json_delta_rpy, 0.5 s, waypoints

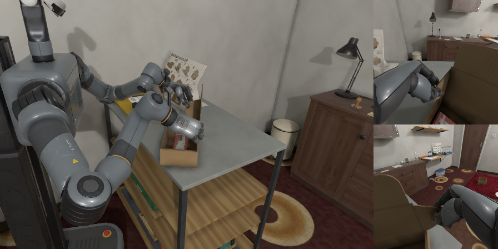R 549 -143 999, 46 45 -77, 71 -71 0, 0, tips 14 39 122, 24 51 125, 6 44 64, -14 42 56. L 580 131 1002, 35 -53 -77, -83 -55 0, 0, tips 19 -37 124, 24 -56 126, 6 -50 124, -14 -42 57. Base. Camera 307 -894 1447, 23 86 -46, 97 -23 5

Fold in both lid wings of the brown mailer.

{"right": {"position": {"x": 7.4, "y": 27.1, "z": -1.6}, "rotation": {"roll": 1.7, "pitch": -1.3, "yaw": -14.5}, "thumb": {"thumb_x": 6.1, "thumb_y": 8.9, "thumb_z": -3.0}, "index": {"index_x": -0.9, "index_y": -13.8, "index_z": -6.1}, "middle": {"middle_x": 0.0, "middle_y": 0.0, "middle_z": -0.1}, "ring": {"ring_x": 0.1, "ring_y": 0.0, "ring_z": -0.1}}, "left": {"position": {"x": -11.1, "y": -25.8, "z": -0.4}, "rotation": {"roll": -2.2, "pitch": -1.5, "yaw": 20.8}, "thumb": {"thumb_x": -0.8, "thumb_y": -12.6, "thumb_z": -4.5}, "index": {"index_x": -0.8, "index_y": 12.0, "index_z": -4.4}, "middle": {"middle_x": 0.0, "middle_y": 2.1, "middle_z": -1.1}, "ring": {"ring_x": 0.2, "ring_y": 0.8, "ring_z": 0.5}}, "base": {"forward": 0.0, "left": 0.0, "turn_left": -0.1}}
